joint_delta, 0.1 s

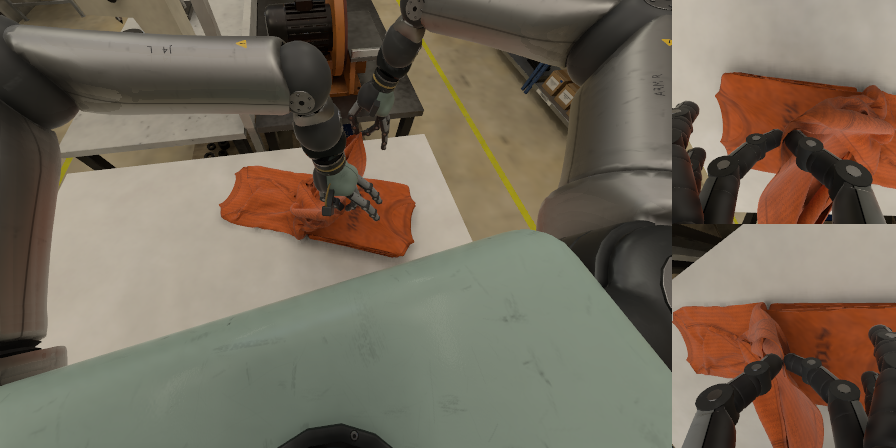R joints 99 47 -99 91 -72 10 -106, 608 -248 269, 14 23 -96, -46 -84 -27, 0, tips 0 -11 146, 23 80 144, 0 6 148, -23 80 144. L joints 101 3 -97 105 -69 11 76, 379 -124 266, -9 -18 -98, 47 86 -20, 0, tips 0 10 146, 23 -80 144, 0 -7 148, -23 -80 144. Torso joints 852. Base. Camera 113 -25 738, 43 -12 -90, -29 -96 0

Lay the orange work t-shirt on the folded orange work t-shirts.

R500496500498499499502500t500510496i500500500m500487494r500500500 L499505500502501500498501t500492497i500500501m500513494r500500500 B487477501
